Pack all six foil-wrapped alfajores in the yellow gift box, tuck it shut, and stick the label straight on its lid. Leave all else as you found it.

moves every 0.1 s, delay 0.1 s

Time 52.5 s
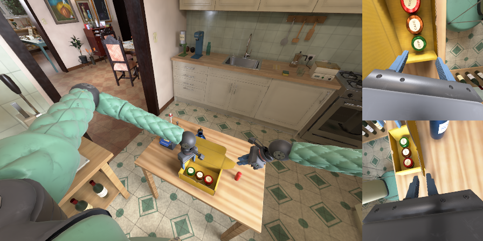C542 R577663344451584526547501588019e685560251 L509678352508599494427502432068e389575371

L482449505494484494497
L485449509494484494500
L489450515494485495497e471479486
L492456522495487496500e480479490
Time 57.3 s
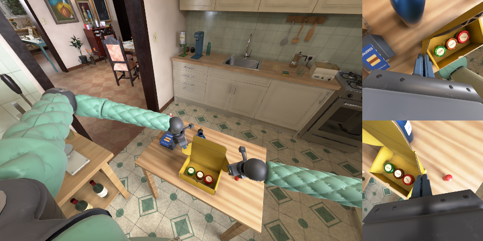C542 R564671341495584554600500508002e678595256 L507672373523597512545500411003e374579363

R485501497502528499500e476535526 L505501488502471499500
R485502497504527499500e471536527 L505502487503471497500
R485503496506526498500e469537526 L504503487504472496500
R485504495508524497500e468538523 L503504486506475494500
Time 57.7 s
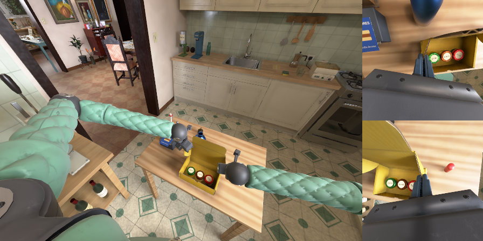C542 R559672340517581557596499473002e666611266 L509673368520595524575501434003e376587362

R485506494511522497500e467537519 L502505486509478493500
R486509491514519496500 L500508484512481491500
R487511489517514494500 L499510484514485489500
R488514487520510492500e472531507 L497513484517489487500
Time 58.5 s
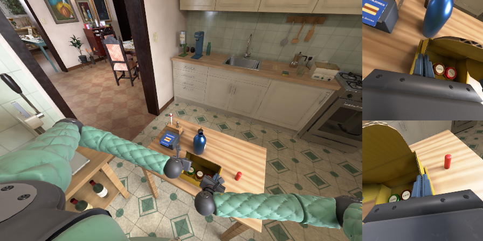C542 R550683332549540577583507444002e645636273 L507683357533566568592493462003e372611349

hold
hold
hold
hold
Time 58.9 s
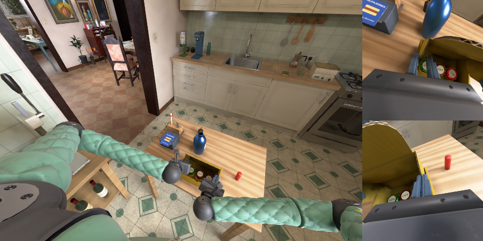C542 R550683332549539578583507444002e645637272 L507683357533565568592493462021e372612349

L499496495
L495489488
L489482486500502501533e488488498
L479479496499507504500e476470497
L474479510497513508500e467454497
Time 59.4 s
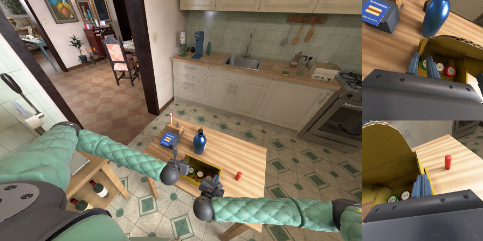C542 R550683332549539578583507444002e645637272 L503678354534566567591494459021e366606347

L476478526496519511500e466443498
L484475534495524514500e473443500
L495470534494527515500e484455501
L505466528494528515500e493471503
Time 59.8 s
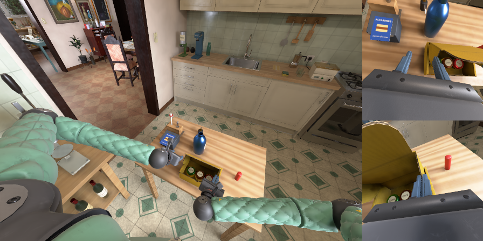C542 R550683332549539578583507444002e645637272 L495669365539576552575506434054e355585346

L514464520494529516500e506481511
L520465513494530517500
L530469503493531517500
L537476494493532518500
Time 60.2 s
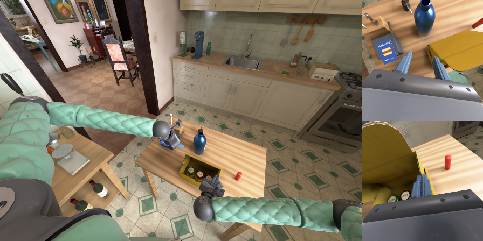C542 R550683332549539578583507444002e645637272 L503653373536590524532512406054e362574355

L541488482493532519500
L541499472494532518500
L539508466494531517500e573495537
L537512465494528516500e574495533
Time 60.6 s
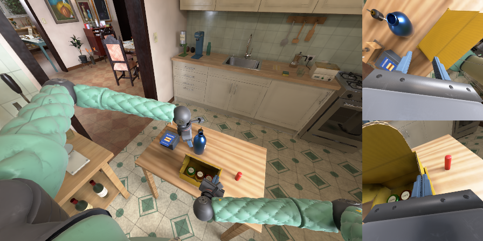C542 R550683332549539578583507444002e644637272 L518651365519598505489507401054e389569372

L534512469495523514500e570500526
L530510473496518511500e560505518
L525505480498513507500e545503512
L520501486499509504500
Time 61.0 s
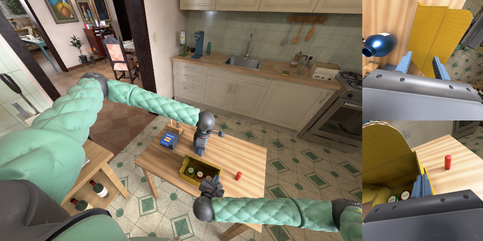C542 R549683332549539578583507444002e644637272 L532657352499600494456495410054e414568380

L512499493499505502500
hold
hold
hold
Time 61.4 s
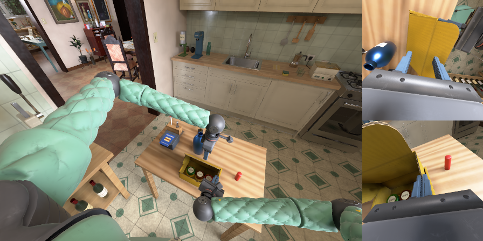C542 R549683332549539578583507444002e644637272 L535656350497600494452493413054e419568381

R500499499500501500490 L497499496502499499500
L494500493505499498500
L493502490507499497500
L492505487507500496500
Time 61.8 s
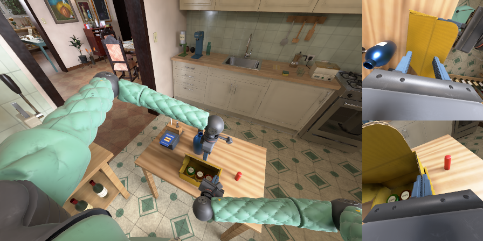C542 R549683332549539578583506444002e644637272 L534657348500600500453499412054e417569380

L492508485508500495500
R500499499 L493511486508500496500
L494514488507500497500
L495517491504500498500
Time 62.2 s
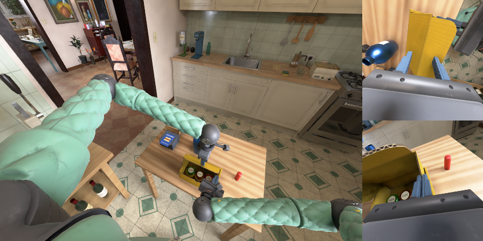C542 R549683331550538578583507444002e644638272 L531661344506599510453511412053e415572380

L497517494502500499500
L498514497e503508499
L498511498501501500500e503506499
R500498500500500501518 L499508499e502503500
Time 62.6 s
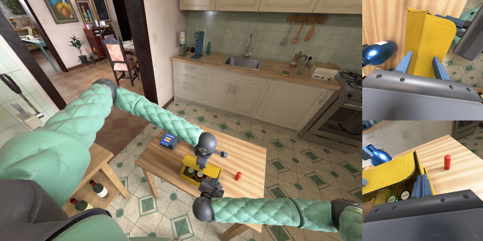C542 R549683332550539578583507444002e644638272 L531667342508599513454515413053e415576379

L499506499e502503500
L499503499
hold
R498498498
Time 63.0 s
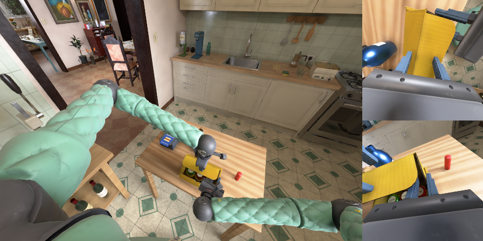C542 R549683332549539578583507444020e644637272 L530668342508599513453515413054e415576379

R493494491e496513488
R490490483499500501489e496524471 L500501500
R506492475496499504500e513519449 L500501500
R528497474492498509500e535497443
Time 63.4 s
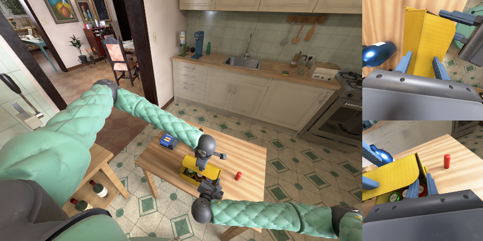C542 R547680327548541577583508444020e644645260 L530669342508599513453515413054e415576379

R544504484489497513500e550474450 L501501500
R547507501487497515500e551459462 L501502501
R547510515484496518500e549450469
R541510524482496520500e542450477 L500502501
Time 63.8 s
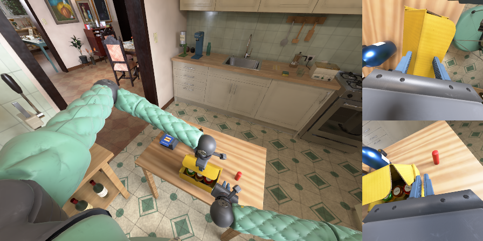C542 R567684325532566568583516446008e665630242 L530669343507599513453515413054e415577380

R535509529481496521500e533454486 L500502501
R532509532481496522500e526457493 L499502501
R528508534481496522500e519462502
R523508535481496522500e512469511 L499502501
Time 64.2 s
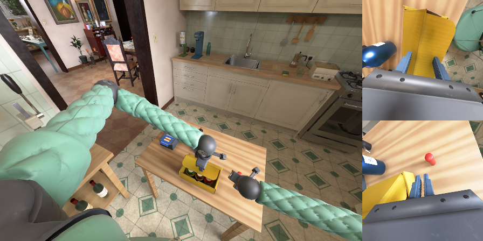C542 R582688338504588548579526444008e676612237 L530670343507599513453515413054e415577379

R515508537481496522500e504479521
R509509539481496521500e494499524 L499502501
R494510538481496521500e484516530 L499502501501500499500
R474513532481496522500 L500502501
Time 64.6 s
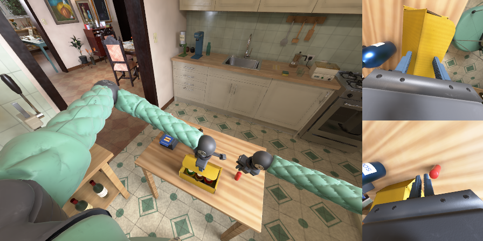C542 R587692353477594525573534441008e675610246 L530670343507599513453515413054e414577379

R458512524482496521500 L500502501
R449511515483496519500 L499502501
R447509508485497517500 L499502501
R450508504488498514500 L499502500
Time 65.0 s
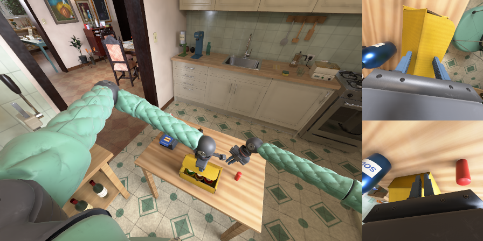C542 R569698362448586499566539436008e663620261 L530671343508599513453515413054e415578379

R458508504491498511500e470522526 L500503500
R466508506493498508500e473518524 L500503501
R477505503495499505500e480513517 L501504502
R485503495 L501506503502500500500
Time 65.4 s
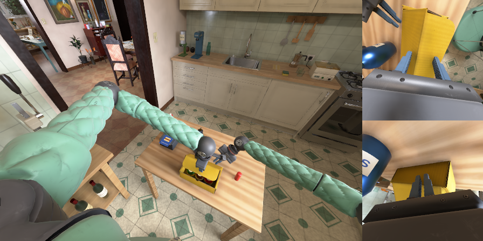C542 R553701365436576487562540432008e654628269 L531672343508599513453516413054e415578379

R492500492500500501500 L502507504
R494500492500500501500 L502506504501499499500
L501507502
L500509501501500499500
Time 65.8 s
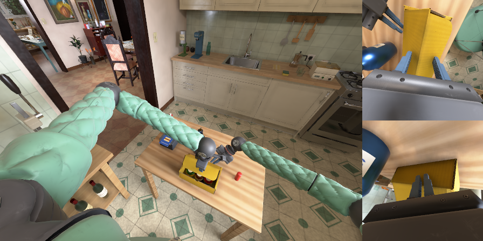C542 R550702363435575486561540432008e653628268 L531675344508599515454517413054e415580378

L500508500
hold
hold
L499501500
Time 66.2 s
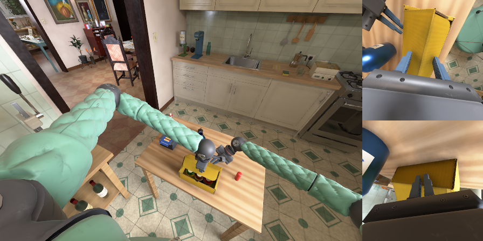C542 R550702363435575486561540432008e653628268 L531677344508599515453517413054e416581378

L499503499501499499500
L499505499502499499500
L498507498504499498500
L498510497506500497500
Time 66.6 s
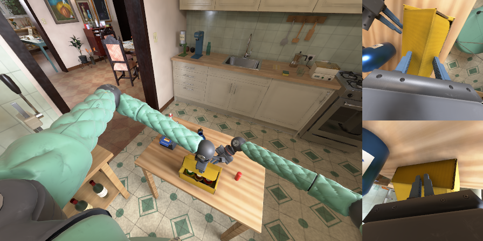C542 R550702363435575486561540432008e653628268 L531679344509598518455520413054e416583378

L497512495508500496500
L497513495509500495500
L497514495509500495500
L497515496508500496500
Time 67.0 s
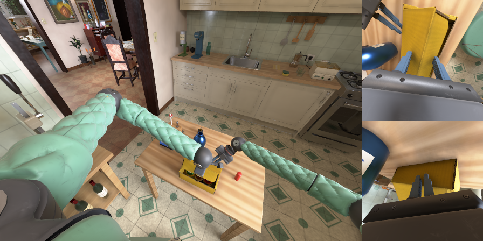C542 R550702364435575486561540432008e653628269 L530683342515595528456532416055e415589376

L497515497507500496500
L498514497506500497500e501512497
L498512497504500498500e503508498
L498511498
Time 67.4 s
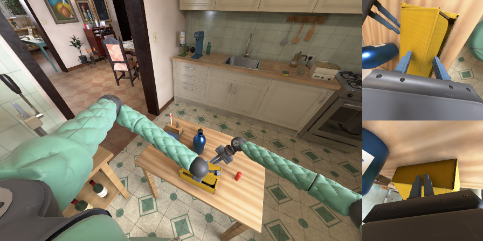C542 R550702364435575486561540432008e653628269 L529688340520591537458542420055e415594375

L498509498498500501500
L498507498496500502500
L499504498
hold
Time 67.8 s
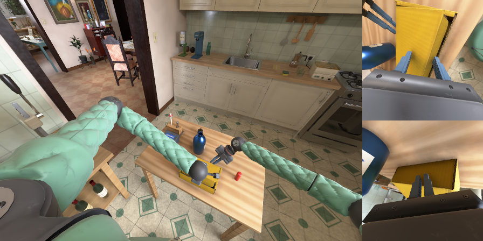C542 R550702364435575486561540432008e653629269 L529691339519592535458540419055e415595374

hold
hold
L497501496495500503505
L495501492490500505500
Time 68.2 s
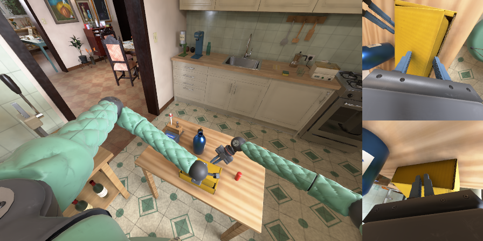C542 R550702363435575486561540432008e653629269 L528691339518593533457537418056e415595374

L495501491485500507500
L496502492483500509500
L497505494484500509500
L498507494486500507500
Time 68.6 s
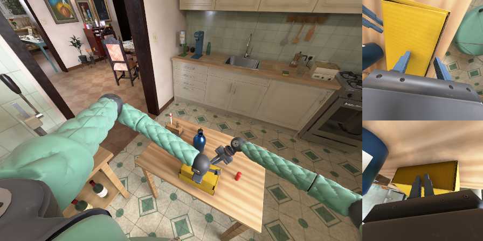C542 R550702363435575486561540432008e653629268 L527693336505599510454511412061e416592376

L498509495489500505500e507499502
R500499500 L498510497492500504500
R503498506 L499510498
R506497512501499499500 L499509499
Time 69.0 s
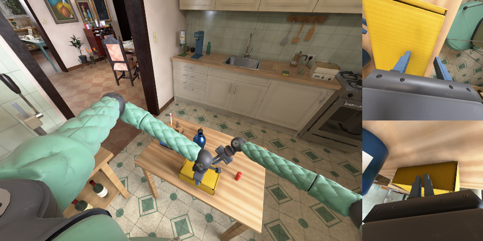C542 R551702364435575486561540432008e653629269 L526696335500600500454500411061e418592376

R508489510504492498500 L499507499
R507482504507484497500 L498502500500500500461
R505478500509478495500 L498490500
R502480498510476494500e496483522 L495479501501500499500
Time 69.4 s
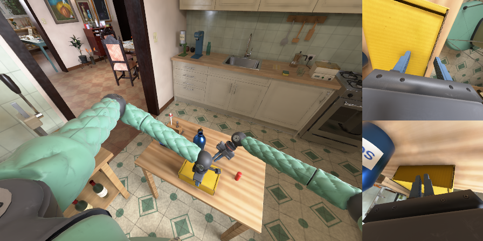C542 R554696367442579480575542449008e653624274 L526697335500600500454500411048e418592376

R499480497511476495500e496483522 L484469507507500496500
R495483495510476495500 L470468514513500494500
R492486494510476494500 L459473521517500491500
R491487494510476495500 L454481525520500489500e436486481
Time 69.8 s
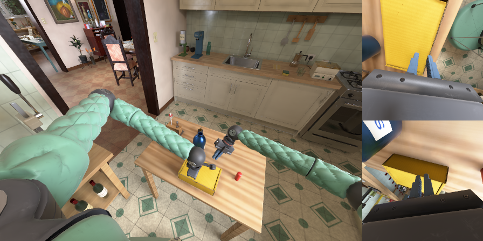C542 R552689365457587475590541486008e652617281 L515684341509598517455519413021e401584373

R491489494510476495500 L452491529523500488500
R491490494511476495500 L454498532525500488500
R491492494511476495500 L457504534526500487500
R491492494510476495500 L461506534526500487500e445510463
